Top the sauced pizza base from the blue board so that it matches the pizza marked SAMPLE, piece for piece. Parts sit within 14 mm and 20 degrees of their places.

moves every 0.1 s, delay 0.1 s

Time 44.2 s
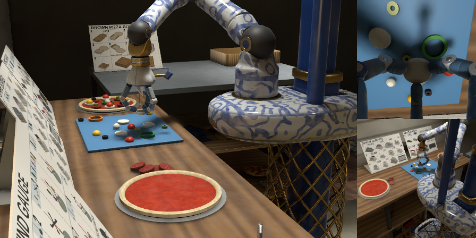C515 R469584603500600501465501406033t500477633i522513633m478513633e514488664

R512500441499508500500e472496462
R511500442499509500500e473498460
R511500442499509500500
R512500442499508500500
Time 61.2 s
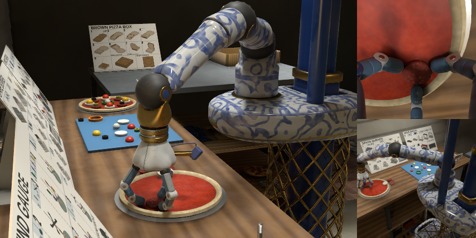C515 R485602476499600500457500410043t500472632i526515632m474515632e535509533

hold
hold
hold
R500491500
R500482502t500498501i502501501m498501501
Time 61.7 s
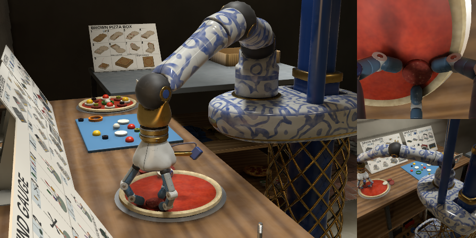C515 R485602476499600500457500410044t500470632i526516632m474515632e535509533

R501476509502497500500t500497501
R503473518504492501500
R504478532505480501500m499501501
R506485545505469500500e513460514
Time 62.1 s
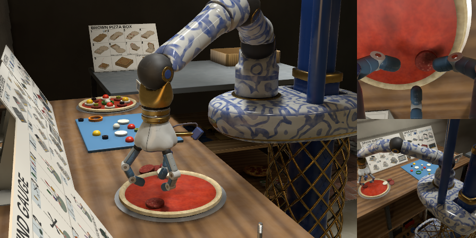C515 R486591482498600503466502406049t500467633i528516633m472516633e537500535

R507492551506462498500e510462518
R507498551507459498500e505467519
R506502545507466498500e503475516
R505503537506475499500e502483512
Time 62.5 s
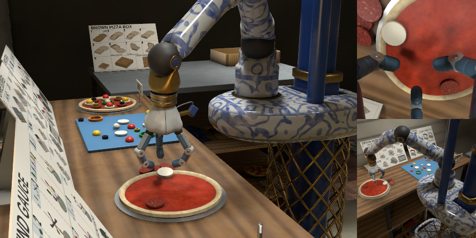C515 R489589503496600509522510403049t500467633i528516633m472516634e541483543

R503504527506485500500e503492506
R503505518505493500500e503499500
R501503508503498500500
R500501503
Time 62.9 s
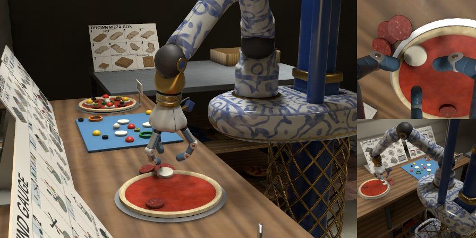C515 R491591513494599515540516410049t500467633i528516633m472516634e543478547

R500500500501500500500
R500500500
R500502501
R500510502
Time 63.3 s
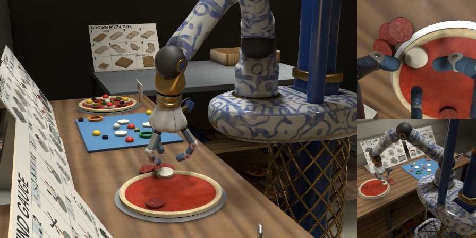C515 R491591514494599516540517410049t500467633i528516633m472516634e543479546

R500518503
R499520504
R499517503
R500513502
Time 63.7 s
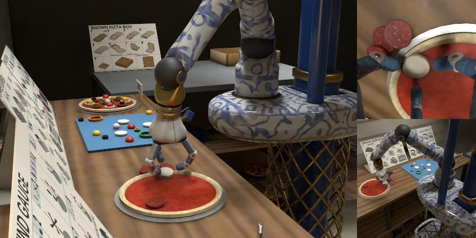C515 R490599515494599516540517410049t500467633i528516633m472516634e541483544

R500508502
R500504501
hold
hold
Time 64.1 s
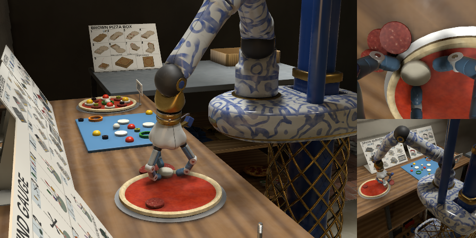C515 R490602516494599516540517410049t500467633i528516633m472516634e540484543

Rt500503499i498499499m502499499
Rt500509499i493496499m507496499
Rt500512499i490494499m510494499
Rt500509500i489494500m510494500
Rt500502499i500500499m501499499
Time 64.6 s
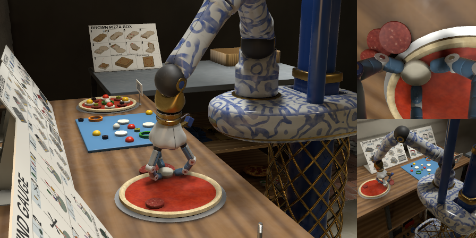C515 R490602516494599516540517410037t500474633i523514633m476514633e540484543

Rt500503498i497498497m503498497
Rt500505496i495497495m506496494
hold
R500499500
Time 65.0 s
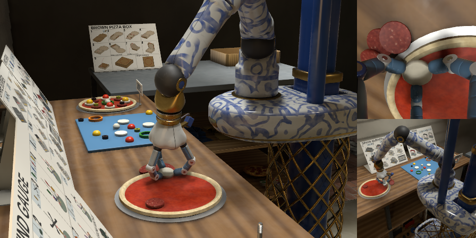C515 R490602516494599516540517410035t500475633i522513632m477513633e540484543

R500496500m506497497
R500492499i494496497
R500487500497500499500t500505498
R500484500495500498500m506496497
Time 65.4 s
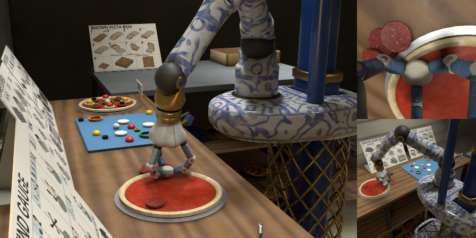C515 R490600515494599516540517410035t500475632i522513632m478513632e540483544

R500483501494500497500
R500484501493500497500
R500487502493500497500
R500490501494500497500
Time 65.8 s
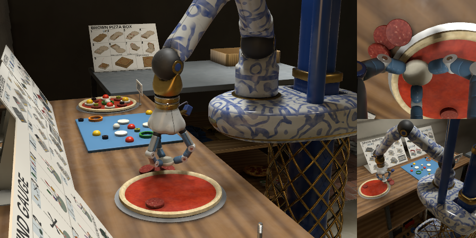C515 R490593515497600506541507409035t500475633i522513632m478513632e538476550

R499494500496500499500
hold
hold
hold
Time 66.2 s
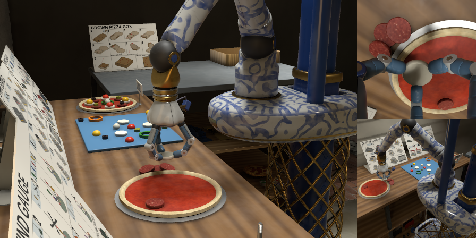C515 R490590515499600500541501409035t500475633i522513632m477513632e537472554

R499500497500506499500
R498500494500513499500t500506497
R497501491500518500500
R496503490500520501500e506510488
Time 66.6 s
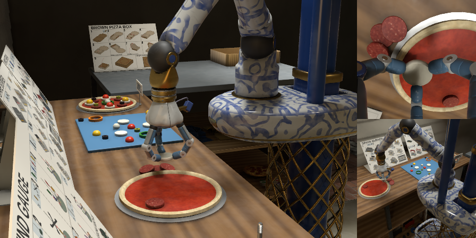C515 R490590513500600500528500404035t500475633i522513632m477513632e537474553

R496509491500522501500e505513486
R497514493499525500500e502514487
R498515496499526500500
R499514499499526501500
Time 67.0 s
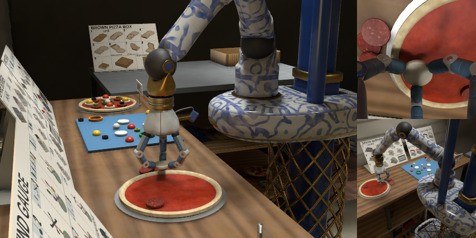C515 R488595510500600500493500400035t500476633i522513632m477513632e538479547

R500511500500525501500
R500510500500525500500
R500508500499523500500
R500506500499521501500
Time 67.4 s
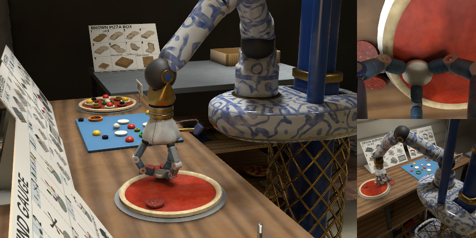C515 R488600510500600500455500411035t500476633i522513632m477513632e540484543

R500504500500518501500
R500502500500515500500t500505497i495497497m504497498
R500501500500508500500t500502499i498499499m502499499
R500500501500502500500t500499500i501500500m499500500
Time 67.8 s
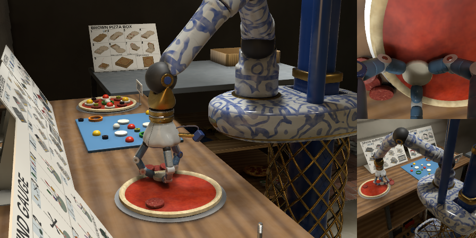C515 R488602510499600500434500425035t500476632i522513632m477513632e541486541

Rt500498500i501501500m499501500
Rt500498500i502501500m498501500
Rt500497500i502501500m498501500
Rt500497500i503501500m498501500
